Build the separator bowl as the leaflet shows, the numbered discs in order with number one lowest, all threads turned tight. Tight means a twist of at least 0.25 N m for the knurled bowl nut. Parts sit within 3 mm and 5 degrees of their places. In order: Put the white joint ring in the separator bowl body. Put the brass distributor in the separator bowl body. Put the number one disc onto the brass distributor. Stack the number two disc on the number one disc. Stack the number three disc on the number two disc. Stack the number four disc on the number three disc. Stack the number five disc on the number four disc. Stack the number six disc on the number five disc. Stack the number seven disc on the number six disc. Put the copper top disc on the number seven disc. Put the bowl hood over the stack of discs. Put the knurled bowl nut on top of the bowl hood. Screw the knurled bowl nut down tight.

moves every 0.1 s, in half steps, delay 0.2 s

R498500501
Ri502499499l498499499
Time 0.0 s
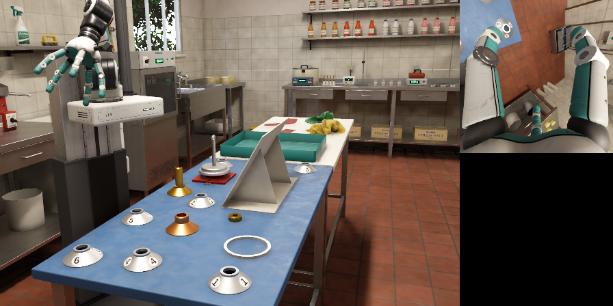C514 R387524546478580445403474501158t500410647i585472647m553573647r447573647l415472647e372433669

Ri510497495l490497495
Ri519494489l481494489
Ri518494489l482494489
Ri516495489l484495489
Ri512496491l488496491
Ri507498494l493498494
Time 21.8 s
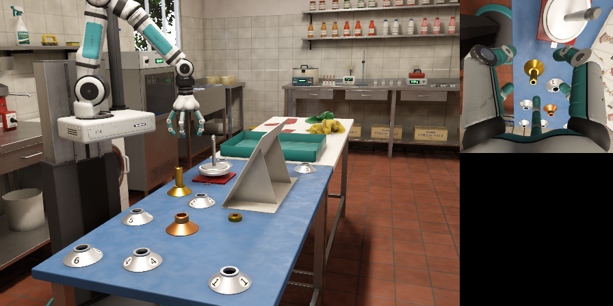C514 R453582666500600500532500405093t500439647i550484647m530542647r470542647l451484647e379449659

R488518472499568498500t500510500i488504500m493490500r507490500l512503500
R488518472500568500500t500511500i488504500m493490500r507490500l512504500
R488518470500566500500t500511500i495502500m497495500r503495500l505502500
R490520470498566501500t500511500i495502500m497496500r503496500l505502500
R487524469498568501500t500511500i496501500
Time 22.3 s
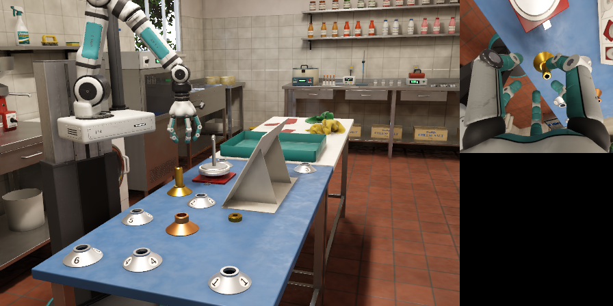C514 R450587659500600501469501405061t500455647i535489647m521528647r479528647l466489647e381449657

R486526467500568500500t500502499i496501499m497497499r503496499l504501499
R486524465500564500500t500508497i486504495m492489495r508489495l513504495
R487524462500558500500t500503500i499500500m500499500r500500499l501500500
R485524463499548498500t500504500i496501499m498497499r502498499l503501499
R485522463497538499500t500508498i492503497m495493497r505493497l508503497
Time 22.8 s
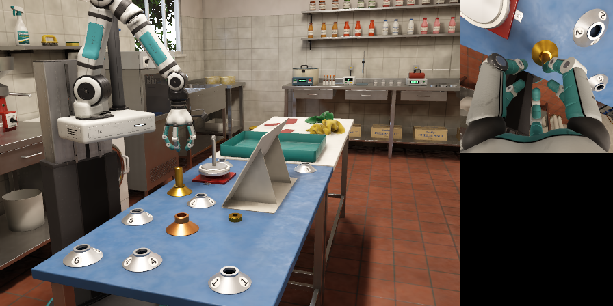C514 R447594650500600501420500439041t500466645i525492645m515521644r485521644l475492644e386450655

R488514472498524501500t500501500i504499501m503504501r497503501l496499501
R492506484500510500500t500499501r496505502l494498502
R497502491500504500500
hold
R497498499
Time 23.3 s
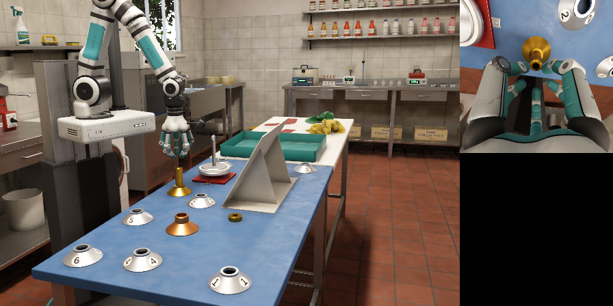C514 R445598643500600500410500456045t500468646i528491646m518524646r482524646l472491646e388451653

hold
hold
hold
R501524502499498498500
R502548506
R501562504500498500500
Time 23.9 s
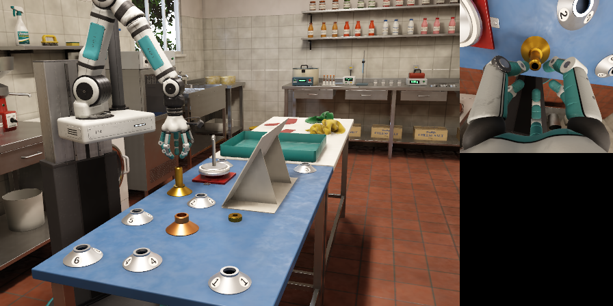C514 R445598643500600500410500457049t500467647i531490646m519526646r481526646l469490647e388451653

R500560500
R497548499
R497534499
R498518501
hold
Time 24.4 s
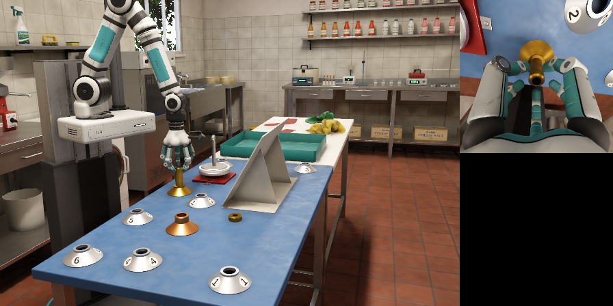C514 R446612644500600500410500455049t500467647i531490646m519526646r481526646l469490647e404457651

hold
R496498499
hold
hold
Rt500504500i497501500m498498500r502498500l503501500
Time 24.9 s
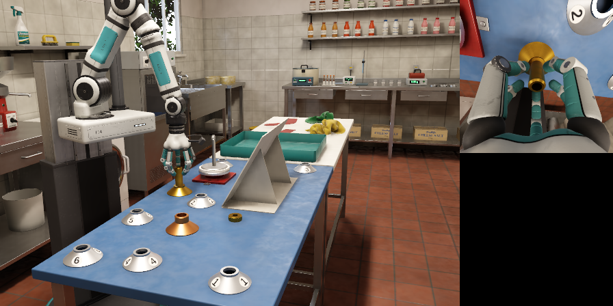C514 R446615644500600500410500456049t500467647i531490646m519526646r481526646l469490647e406458650

Rt500507500i494502500m496495500r504495500l507502500
Rt500510500i491503500m494492500r506492500l510503500
Rt500511500i489504500m493491500r507491500l511504500
Rt500511500i489504500m493490500r507490500l511504500
Rt500505500i495502500m497496500r503496500l506502500
Rt500502499m499498499l502500499
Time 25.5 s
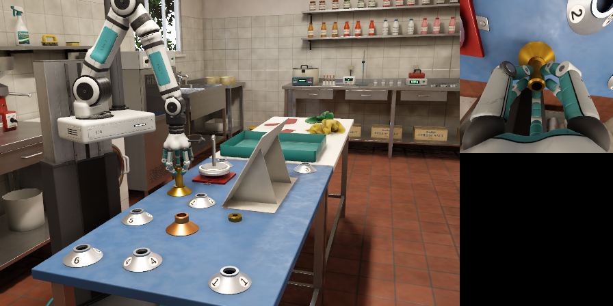C514 R446615644500600500410500456029t500478647i521493647m513519647r487518647l479493647e406458650

Rt500507496i491502495m495492495r505493495l509502495
Rt500512493i484505491m491487491r509487491l515505491
Rt500515492i481506488m488484489r512484488l519506488
R497486499r511485489
R497462499499500496500
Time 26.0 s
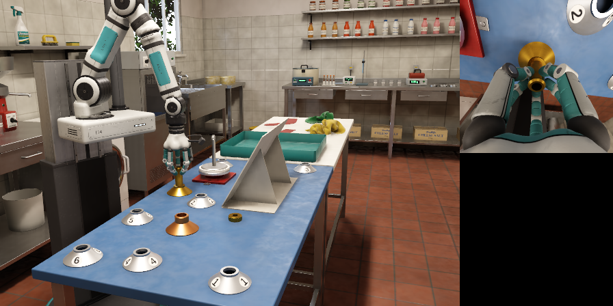C514 R446615644500600500410500456025t500480647i519494647m512517647r488516647l481494647e406458650

R501432504499498492500l518505490
R503408509499496490500
R513396519498494488500
R522390528499490484500
R535388539498486482500
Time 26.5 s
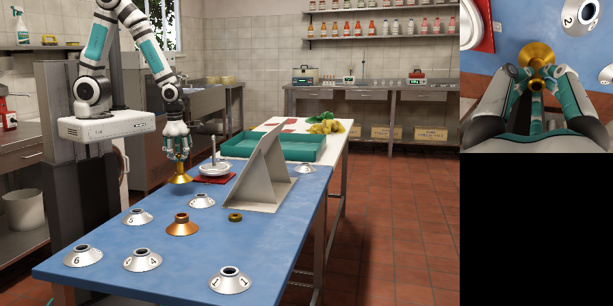C514 R447599645506600499411505454024t500481647i519494647m512517646r488516646l481495647e392452653

R539392546498482477500
R544400555500480475500
R548408560500480475500
R553416568502480487500
R560428577502478506500l518504490
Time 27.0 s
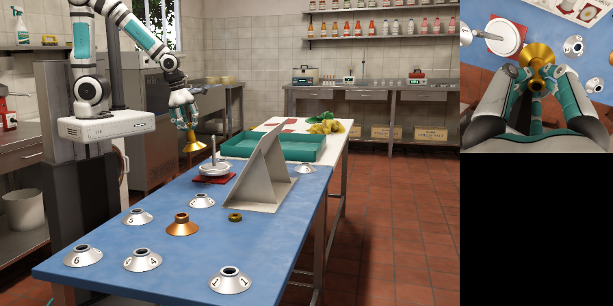C514 R459569660528596500424522439024t500481647i519494647m512517646r488516646l481495647e360448657

R562452580498478524500
R557480580495480535500
R549504574495482535500
R540516562496486527500
R528516545499490515500
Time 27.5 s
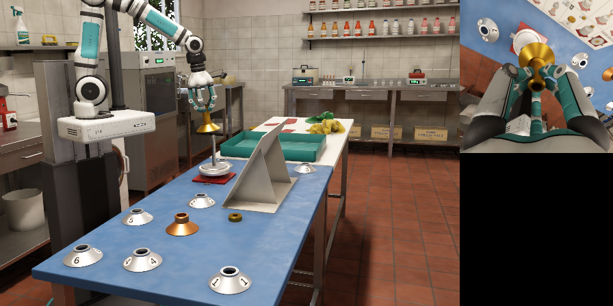C514 R474559681507600501434505426024t500481647i519494647m512517646r488516646l481494647e381449661

R515508526
R504502511500498500500
hold
hold
R499496498
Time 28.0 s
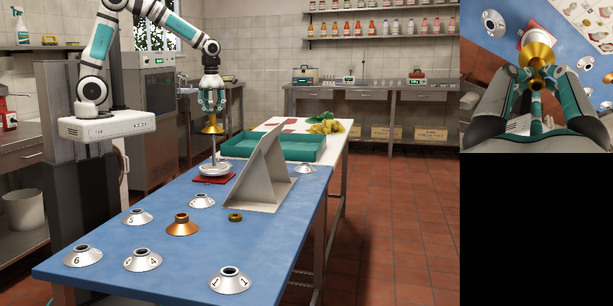C514 R478562688500600500437500422024t500481647i519494647m512517646r488516646l481494647e391452664

Rm488485490r512486491l519504490
hold
hold
R498514501
R499534503
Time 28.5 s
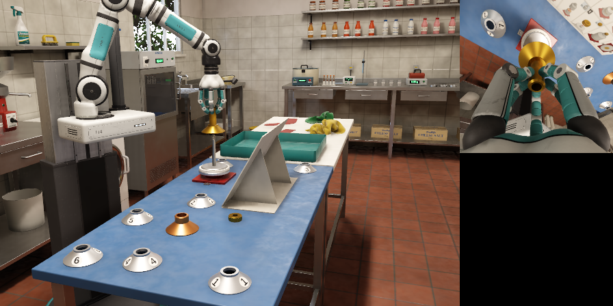C514 R479562688500600500437500422024t500481647i519494646m512517646r488516647l481494647e391452664

R498546501
R499548498
R497556499
R497564499
R497574499
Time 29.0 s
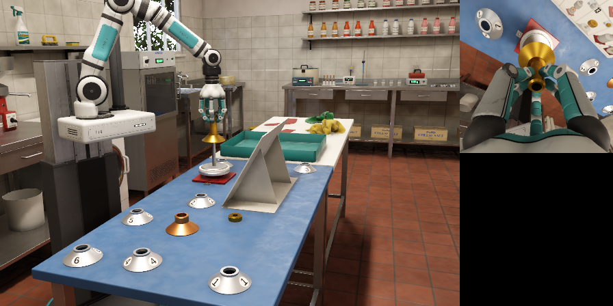C514 R479575688500600500437500422024t500481647i519494646m512517646r488516647l481494647e398455666

R497580499
R497574499i483505490r512485489l519504489
R497562499
R497542499
R497526499
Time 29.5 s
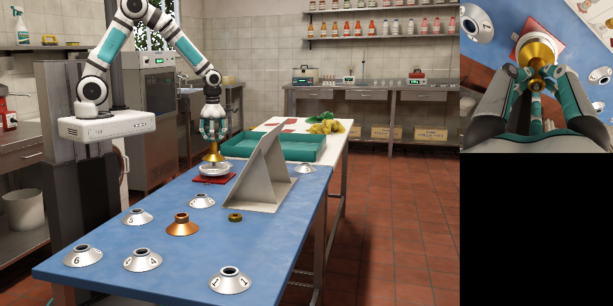C514 R479594688500600500437500422024t500481647i519494646m512517646r488516647l481494647e407459669

R497510499
hold
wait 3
R500498500t500507496i491503495m494492495r507493495l510502495
Rt500499500i499500500m500499500r500499500l501500500
Ri501500500m500501500r500501500l499500500
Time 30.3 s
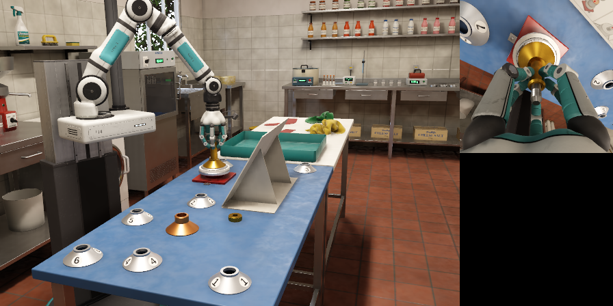C514 R479600688500600500437500422024t500481647i519494646m512517646r488516647l481494647e412462670

R497496499m500501500
Rt500500499i501500499m500500499r500500499l500500499
Rt500499499m501501499r500500499l500500499
Rt500495499i505498499m503504499r498504499l496498499
Rt500494500i504498500m504504500r497504499l495498499
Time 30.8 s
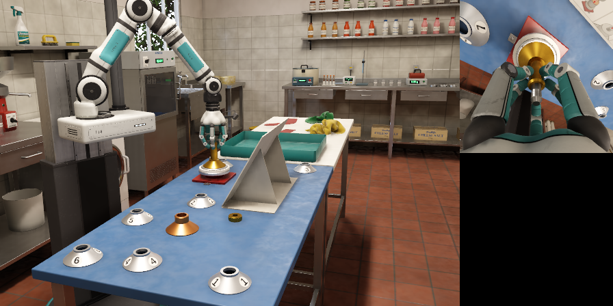C514 R479600688500600500437500422028t500478647i521494647m513519647r486518647l479494647e412462670

Rt500496501m502502501r498503500l496498500
Rt500499500l498499500
hold
Rr501500500
Rl501500500
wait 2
R497472499t500496500i504499500m502503499r497503500l496499500
R497444499t500492500i508498500m504506499r495506500l492498500
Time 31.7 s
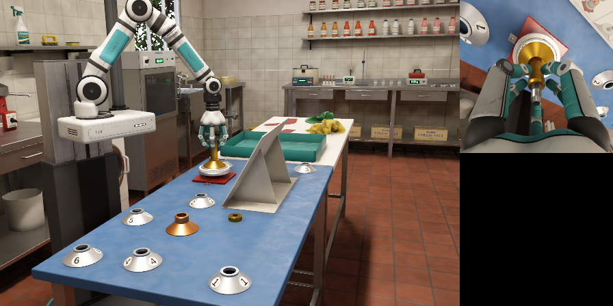C514 R479600688500600500437500422037t500474646i524492646m515522647r485522646l475492646e412462670

R497426497501500497500t500491500i509497500m505507499r495507500l491497500
R496424489502502495500m504505500
R496436463504508486500
R493454437505516477500
R490472408507522464500
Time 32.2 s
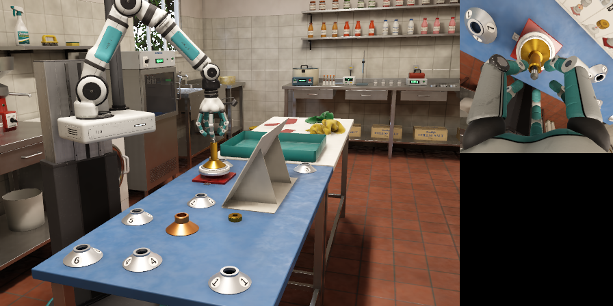C514 R479584687504600501436503423054t500465646i533489646m520528646r480528646l467489646e402457667

R489486389506526451500
R487498377503530448500
R487506376500532456500
R490512374497534472500
R492516374497534484500
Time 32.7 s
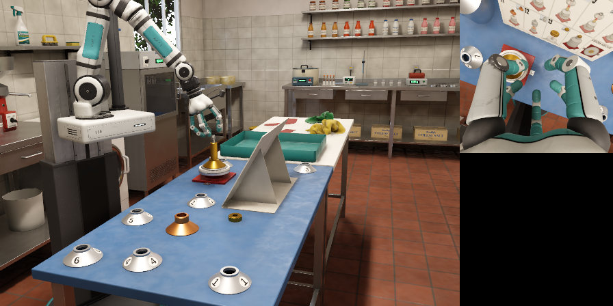C514 R478579659541591501427534440055t500464646i534489646m521528646r480529646l466489646e382449658

R493516382497528486500
R491516393495526480500
R490518391493526479500
R490522379494528487500
R491526370496528493500
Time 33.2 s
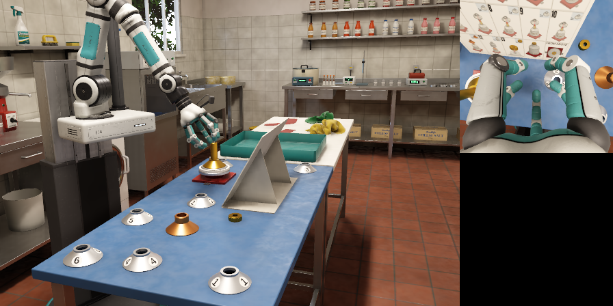C514 R477584626557581484421548462055t500464646i534489646m521528646r480529646l466489646e384450652

R493528369496528495500
R493530369497528497500
R492530372499528496500
R492532374499526496500
R492534374497524499500
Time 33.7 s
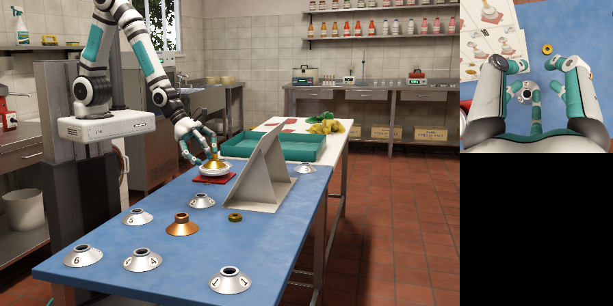C514 R475591592554578468416551482055t500464646i534489646m521528646r480529646l466489646e396455638

R492536374497522499500
R493538375497522497500
R491538376495520498500
R491538376495520498500
R493538375497518497500
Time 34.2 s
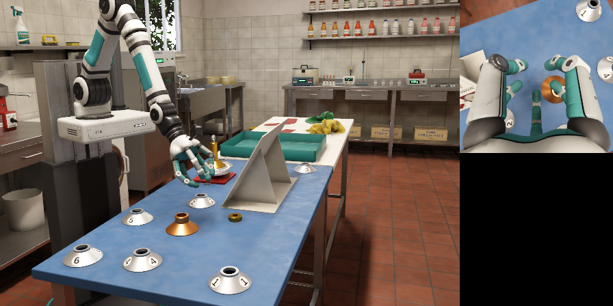C514 R474601558548576456415553498055t500464646i534489646m521528646r480529646l466489646e405466621

R494538379497516497500
R493534388495514498500
R493528407495512498500
R495520432497508497500
R497512461497504497500
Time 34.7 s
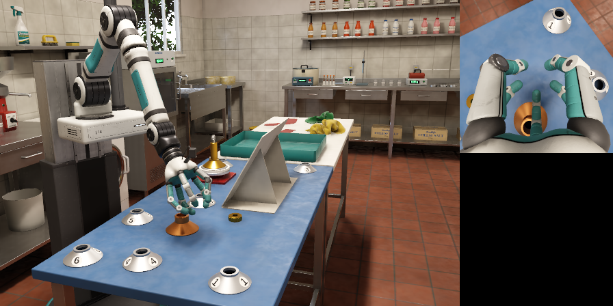C514 R473609529544573448417555507055t500464646i534489646m521528646r480529646l466489646e408477607

R498506482497502499500
hold
hold
R498498501
hold
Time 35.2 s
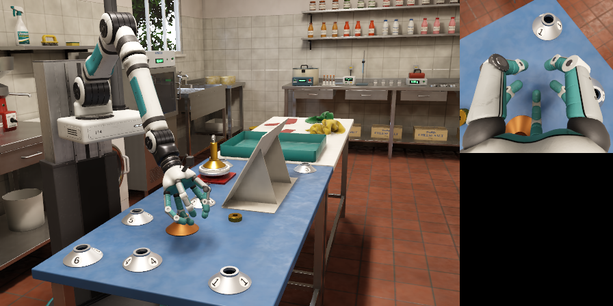C514 R473612522543572446418556509055t500464646i534489646m521528646r480529646l466489646e409483601

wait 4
R499498503
hold
hold
hold
B502499500
B508497500
B517493500
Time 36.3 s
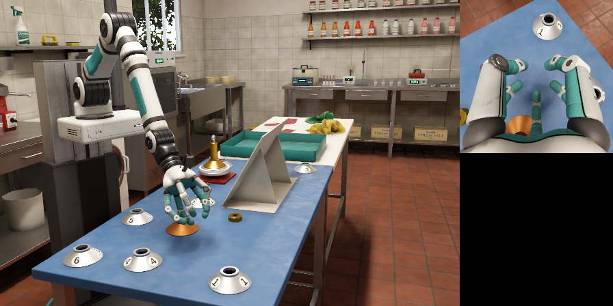C514 R473612522543572446418556509055t500464646i534489646m521528646r480529646l466489646e409483601

B528489500
B536485500
B542483500
B545482500
B545482500
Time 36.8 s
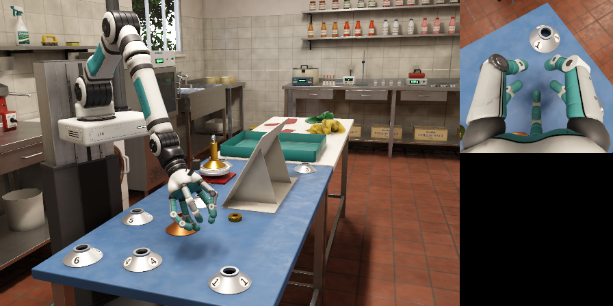C514 R479612509543572446418556509055t500464646i534489646m521528646r480529646l466489646e414483591

B542483500
B536485500
B529488500
B520492500
B510496500
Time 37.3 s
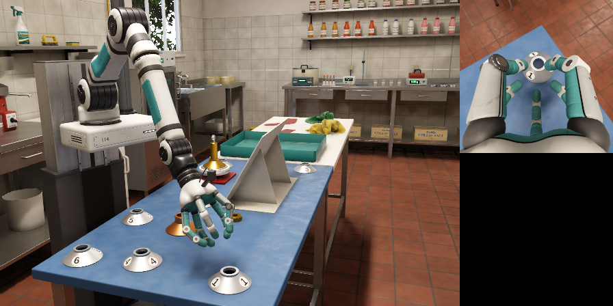C514 R490612486543572446418556509055t500464646i534489646m521528646r480529646l466489646e426483566

hold
hold
hold
hold
hold
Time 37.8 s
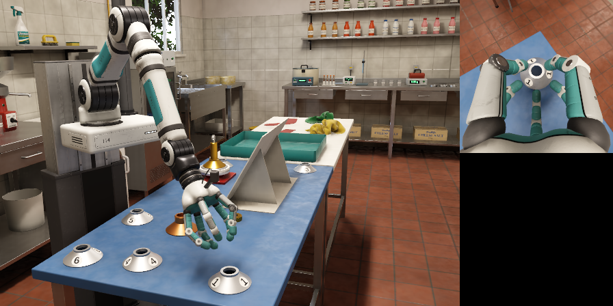C514 R491611484543572446418556509055t500464646i534489646m521528646r480529646l466489646e427483563

hold
hold
R505502490508500506500
R514508480517500513500
R516510478524500519500
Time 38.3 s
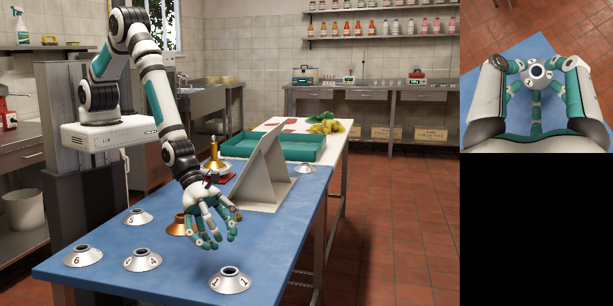C514 R492612483542574447417555510055t500464646i534489646m521528646r480529646l466489646e427484563

R513510483529500522500
R509508484529500524500
R508510487531500523500
R507514489532500525500
R507516489532500525500
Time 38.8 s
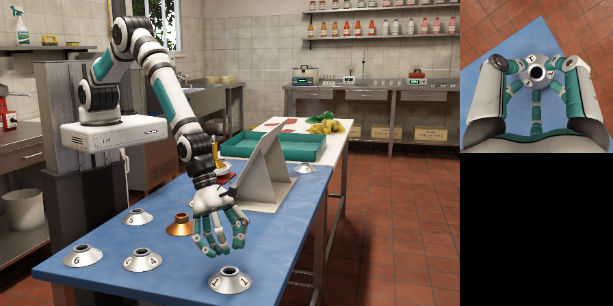C514 R495616478527590466409535520055t500464646i534489646m521528646r479529646l466489646e430490560

R506518492531500523500
R504520494531500521500
R502524495525500519500
R502530495518500515500
R501532497510500509500
